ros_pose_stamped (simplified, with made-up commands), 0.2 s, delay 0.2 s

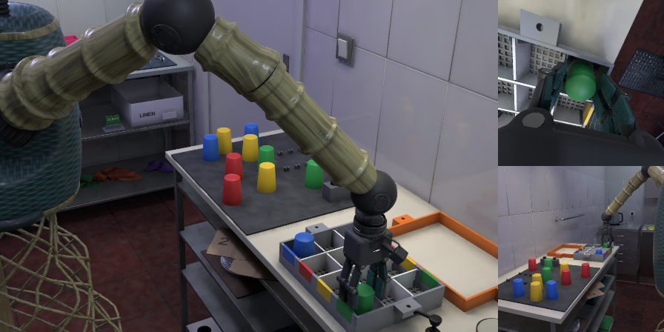R 724 -619 76, 0 0 -100, -98 -21 0, 57. Base. Camera 227 -1512 841, 25 87 -44, 96 -27 1
pose: {position: {x: 0.7239, y: -0.6192, z: 0.0763}, orientation: {x: -0.777, y: 0.629, z: 0.000, w: 0.000}}
gripper: {position: 0.0568}
base: {forward: 0.0000, left: 0.0000, turn_left: 0.000}

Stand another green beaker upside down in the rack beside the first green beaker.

pose: {position: {x: 0.7292, y: -0.5950, z: 0.1178}, orientation: {x: -0.777, y: 0.629, z: -0.001, w: 0.001}}
base: {forward: 0.0002, left: 0.0000, turn_left: 0.000}
